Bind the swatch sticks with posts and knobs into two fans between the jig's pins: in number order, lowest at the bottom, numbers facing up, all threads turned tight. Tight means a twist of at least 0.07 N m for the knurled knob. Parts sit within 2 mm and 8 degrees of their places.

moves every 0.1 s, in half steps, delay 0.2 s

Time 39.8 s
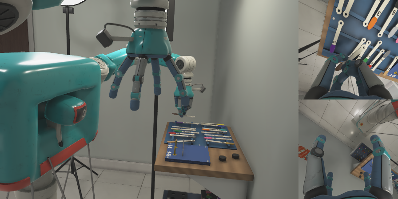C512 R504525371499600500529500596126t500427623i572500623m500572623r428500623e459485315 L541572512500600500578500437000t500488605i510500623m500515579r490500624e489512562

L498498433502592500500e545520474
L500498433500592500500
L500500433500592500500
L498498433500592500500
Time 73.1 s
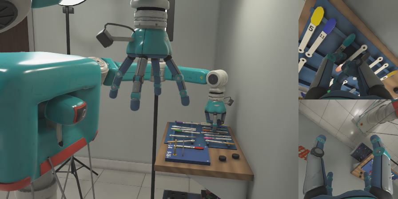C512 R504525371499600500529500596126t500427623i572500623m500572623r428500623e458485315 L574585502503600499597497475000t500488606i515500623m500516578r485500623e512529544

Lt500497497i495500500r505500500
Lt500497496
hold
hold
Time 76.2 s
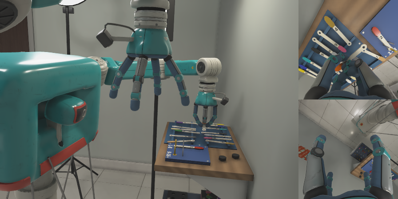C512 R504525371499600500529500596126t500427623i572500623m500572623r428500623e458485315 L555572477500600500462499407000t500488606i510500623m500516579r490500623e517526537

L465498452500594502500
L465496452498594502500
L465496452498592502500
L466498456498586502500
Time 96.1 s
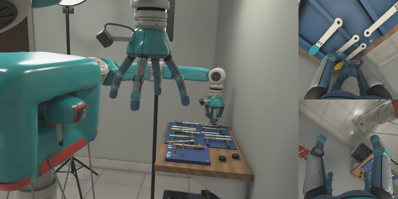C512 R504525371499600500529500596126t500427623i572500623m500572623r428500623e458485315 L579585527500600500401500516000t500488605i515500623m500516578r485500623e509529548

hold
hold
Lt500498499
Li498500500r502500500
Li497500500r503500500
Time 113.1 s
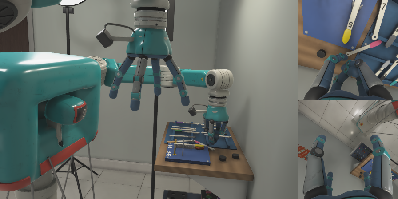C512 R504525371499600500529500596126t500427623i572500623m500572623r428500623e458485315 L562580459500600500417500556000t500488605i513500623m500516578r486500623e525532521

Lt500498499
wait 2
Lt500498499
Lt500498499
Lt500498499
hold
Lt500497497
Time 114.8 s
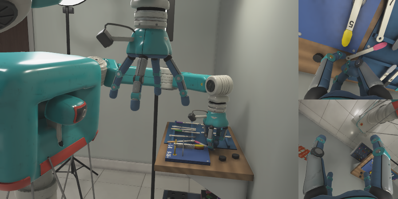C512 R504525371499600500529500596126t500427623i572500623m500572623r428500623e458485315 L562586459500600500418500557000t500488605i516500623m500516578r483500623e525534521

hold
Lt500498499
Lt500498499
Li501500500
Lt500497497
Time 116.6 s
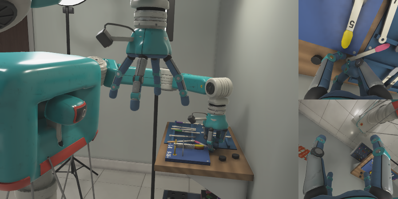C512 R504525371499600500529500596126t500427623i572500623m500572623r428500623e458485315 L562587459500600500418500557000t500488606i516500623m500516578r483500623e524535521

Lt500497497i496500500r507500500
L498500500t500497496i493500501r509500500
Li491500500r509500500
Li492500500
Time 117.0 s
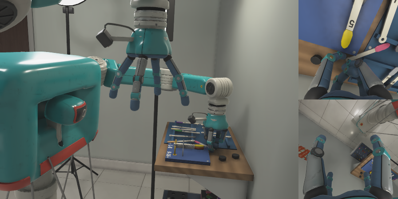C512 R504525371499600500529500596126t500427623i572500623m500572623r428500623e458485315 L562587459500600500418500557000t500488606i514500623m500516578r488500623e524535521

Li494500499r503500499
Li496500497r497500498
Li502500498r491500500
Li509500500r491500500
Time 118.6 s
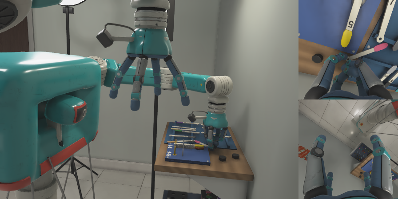C512 R504525371499600500529500596126t500427623i572500623m500572623r428500623e458485315 L562585459500600500418500557000t500488605i511500624m500516578r488500624e524534521

L498482502i509500500r497500499
L498484502i509500499r500500501
L498488500i503500500
Lt500498499i498500500
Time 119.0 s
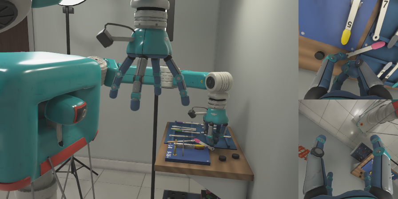C512 R504524371499600500529500596126t500427623i572500623m500572623r428500623e458484315 L562582460500600500418500557000t500488605i516500623m500516578r484500623e525532521

Li496500501r502500500
Lt500498499
Lt500498499
hold
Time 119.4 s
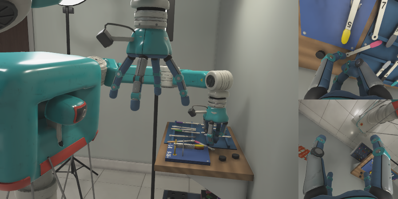C512 R504525371499600500529500596126t500427623i572500623m500572623r428500623e458485315 L562581459500600500418500557000t500488606i515500623m500516578r486500623e525532521

Lt500497497
Lt500497496
hold
Li493500500r507500500
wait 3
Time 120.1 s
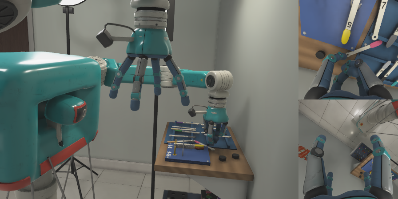C512 R504525371499600500529500596126t500427623i572500623m500572623r428500623e458485315 L562581459500600500418500557000t500488605i512500624m500516578r489500624e525532521

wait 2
Lt500498499
hold
Lt500498499
Lt500498499
hold
Lt500497497
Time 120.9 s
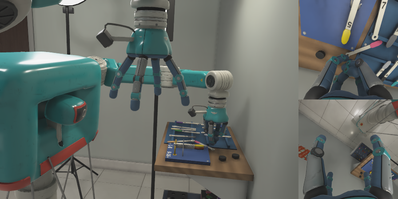C512 R504525371499600500529500596126t500427623i572500623m500572623r428500623e458485315 L562581459500600500418500557000t500489607i507500623m500516578r494500623e525532521

Lt500497496
L498498500500498498500
L498500502497484495500
L499504506496468491500
L497508507493460487500
L497510507493460487500
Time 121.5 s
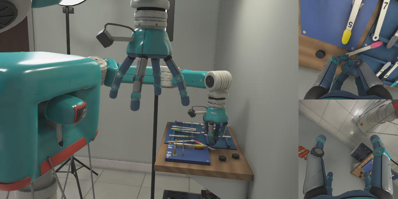C512 R504525371499600500529500596126t500427623i572500623m500572623r428500623e458485315 L562582460503600499414503550000t500488605i507500623m500516578r494500623e524532523

L499510504496474493500
L500510502
L498510500t500498499
L498508500
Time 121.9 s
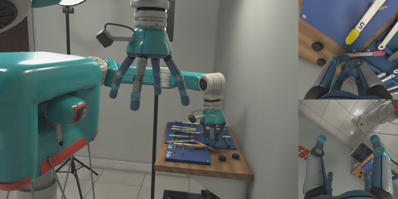C512 R504524371499600500529500596126t500427623i572500623m500572623r428500623e458485315 L562584461510599497405510529000t500488605i507500623m500516578r494500623e523534526

L498506500t500498499
Lt500498499
L498500500
Lt500497497
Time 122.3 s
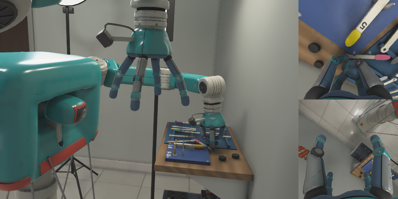C512 R504524371499600500529500596126t500427623i572500623m500572623r428500623e458485315 L562586461510599497405510529000t500488606i506500623m500516578r493500623e523535526

Lt500497496i501500500
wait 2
L500500500i502500501
L502500498
L503498495i503500502
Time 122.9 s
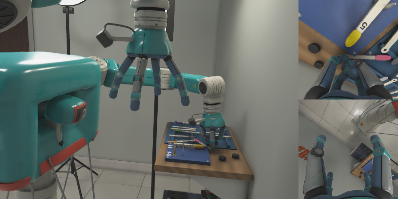C512 R504525371499600500529500596126t500427623i572500623m500572623r428500623e458485315 L562586461510599497405510529000t500488605i506500623m500516578r493500623e523535526

L507498494i503500503
L508498492t500498499i504500503
L508500490i504500503
L509500486i505500503
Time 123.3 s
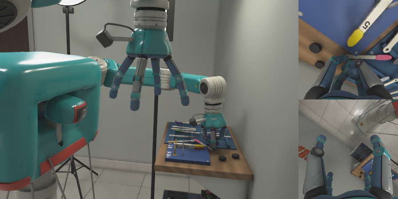C512 R504525371499600500529500596126t500427623i572500623m500572623r428500623e458485315 L563586460510599497405510529000t500488605i506500623m500516578r493500623e523535524

L509500486t500498499i506500503
L509500484t500498499i508500503
L509500486i509500502
L509500486t500497497i510500502
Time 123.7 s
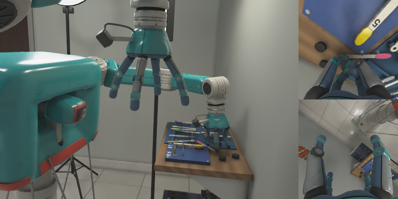C512 R504525371499600500529500596126t500427623i572500623m500572623r428500623e458485315 L565586457510599497405510529000t500488606i505500623m500516578r493500623e524535521

L509500486t500497496
L507500484i507500502
L507500484i504500502
L509500484i502500503
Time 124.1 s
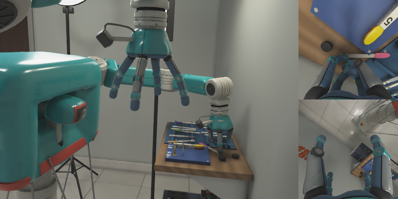C512 R504525371499600500529500596126t500427623i572500623m500572623r428500623e458485315 L567586454510599497405510529000t500488606i510500623m500516578r493500623e526535517

L509500486i498500502
L509496486i495500500
L509498486i493500498
L509498486i493500497
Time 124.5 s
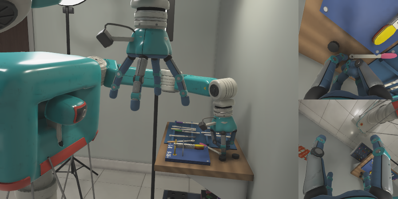C512 R504525371499600500529500596126t500427623i572500623m500572623r428500623e458485315 L569587450510599497405510529000t500488605i509500624m500516578r493500623e527535513

L507496486t500498499i497500498
L504496491i500500499
L503496493t500498499i502500500
Lt500498499
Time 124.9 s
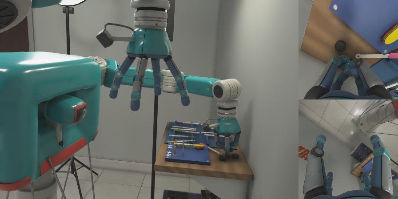C512 R504525371499600500529500596126t500427623i572500623m500572623r428500623e458485315 L571587447510599497405510529000t500488606i504500623m500516578r493500624e527535510

hold
Lt500497497i501500500
Lt500497496
hold
L498494500
L498490500
L495484503
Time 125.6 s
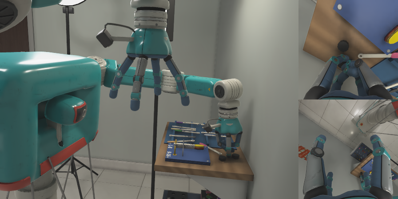C512 R504525371499600500529500596126t500427623i572500623m500572623r428500623e458485315 L572587447510599497405510529000t500488605i507500623m500516578r493500623e527535509

L492484510500500498500
L487488517
L482494522t500498499
L481496525500500498500
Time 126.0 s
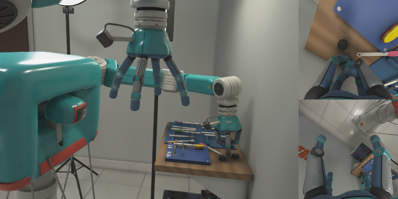C512 R504525371499600500529500596126t500427623i572500623m500572623r428500623e458485315 L571584448511599497405511529000t500488605i507500623m500516578r493500623e527534512

L482498522
L485502518t500498499
L490504510t500498499
L495506503
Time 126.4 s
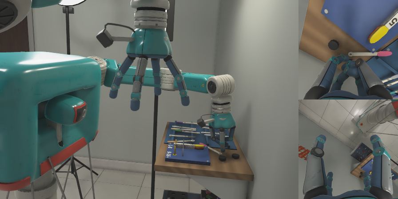C512 R504524371499600500529500596126t500427623i572500623m500572623r428500623e458485315 L567584453512599497405512529000t500488606i507500623m500516578r493500623e525534518

L498508500t500497497
L500506500t500497496
L498502500
L498500500
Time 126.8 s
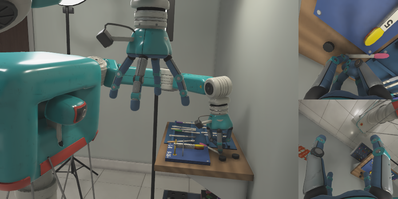C512 R504525371499600500529500596126t500427623i572500623m500572623r428500623e458485315 L567586454512599497405512529000t500488606i507500623m500516578r493500623e525535518

hold
Li501500501
hold
L498498502500498500500
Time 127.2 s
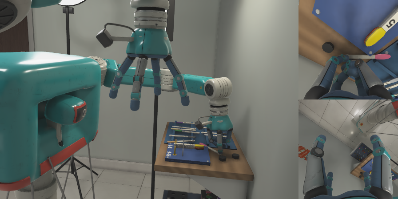C512 R504525371499600500529500596126t500427623i572500623m500572623r428500623e458485315 L567586454512599497405512529000t500488605i506500623m500516578r493500623e525535518

L501498504500492500500i502500502
L503500505500486500500t500498499i502500502
L508500507500480500500i502500501
L510500508500476500500t500498499
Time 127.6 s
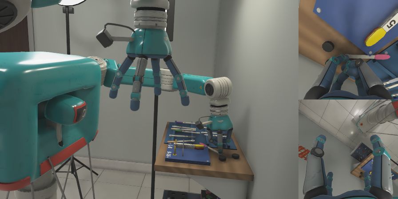C512 R503524371499600500529500596126t500427623i572500623m500572623r428500623e458485315 L567586454512599497404512524000t500488605i507500624m500516578r493500623e525535519

L509500504500478500500t500498499i503500500
L510500500500484500500
L510500498500488498500t500497497i503500500
L512498497500490498500t500497496
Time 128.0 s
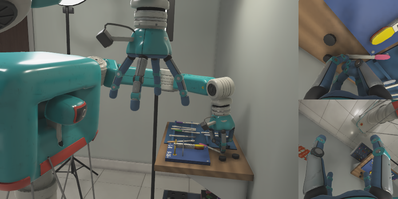C512 R504525371499600500529500596126t500427623i572500623m500572623r428500623e458485315 L569586455512599499401512509000t500489607i507500623m500516578r493500623e525535517

L511498494
L508498492i502500503
L506496490500502500500i500500503
L504498489500506500500i498500502
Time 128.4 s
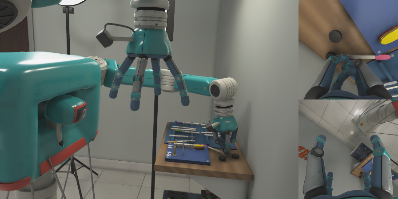C512 R504525371499600500529500596126t500427623i572500623m500572623r428500623e458485315 L572587454512599499401512505000t500488605i507500622m500516578r493500623e526535515

L504498489500510500500i501500502
L502500489500512500500i503500502
L497500488500512500500i507500502
L495500487500514500500t500498499i510500502
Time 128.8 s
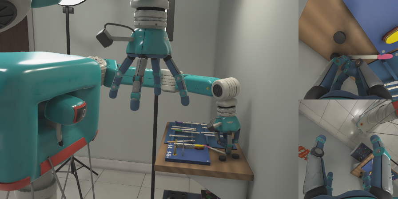C512 R504524371499600500529500596126t500427623i572500623m500572623r428500623e458485315 L573586451512599499401512511000t500488605i504500623m500516578r492500624e527535513

L495500485500516500500i509500501r505500497
L495500485500514500500t500498499i504500500r509500495
L494502483498512500500t500498499i498500499r514500492
L496502480498512500500i496500499
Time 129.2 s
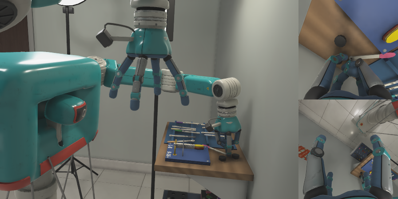C512 R503524371500600500529500596126t500427623i572500623m500572623r428500623e458485315 L572586450512599498403512521000t500488606i511500624m500516578r486500626e527535511

L496500480498512500500t500497497i496500499
L496496480498510500500t500497496
L493488485498506500500r517500492
L495480497i499500500
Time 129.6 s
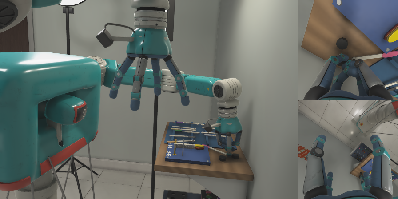C512 R504525371499600500529500596126t500427623i572500623m500572623r428500623e458485315 L572586447512599497405512528000t500488606i508500623m500516578r493500622e527535509

L498470500
L498464500
L498460500
L498466500
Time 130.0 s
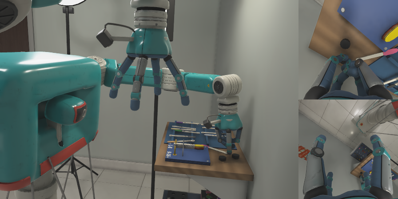C512 R504525371499600500529500596126t500427623i572500623m500572623r428500623e458484315 L572581446512599497405512529000t500488605i509500624m500516578r499500619e528532509

L498478500t500498499
hold
hold
Lt500498499
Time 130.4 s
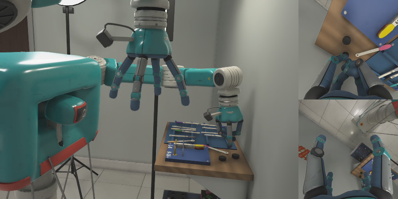C512 R504525371499600500529500596126t500427623i572500623m500572623r428500623e458484315 L571577446512599497405512529000t500488606i509500624m500516578r499500619e528530509

Lt500498499
hold
Lt500497497
Lt500497496
Li501500499r496500501
Lr493500503
Lr492500504
Lr493500503
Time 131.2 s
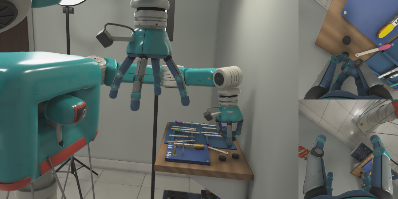C512 R504525371499600500529500596126t500427623i572500623m500572623r428500623e458485315 L572577446512599497405512529000t500488605i510500624m500516578r497500620e528530509

hold
hold
Lt500498499
hold
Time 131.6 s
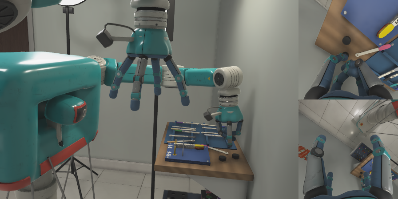C512 R504525371499600500529500596126t500427623i572500623m500572623r428500623e458485315 L571577446512599497405512529000t500488606i510500623m500516578r490500623e528530509

Lt500498499
Lt500498499
Lt500498499
hold
Lt500497497
L498498502t500497496
L497502507500506500500
L497506513500514500500
L495512524500524500500
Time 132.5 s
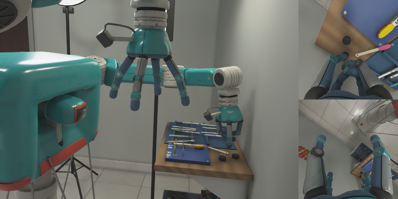C512 R504525371499600500529500596126t500427623i572500623m500572623r428500623e458485315 L571577446512599497405512529000t500488606i510500623m500516578r490500623e528530510

L492518530500532500500
L491522535500536500500
L493522532500534500500
L495518524500524500500
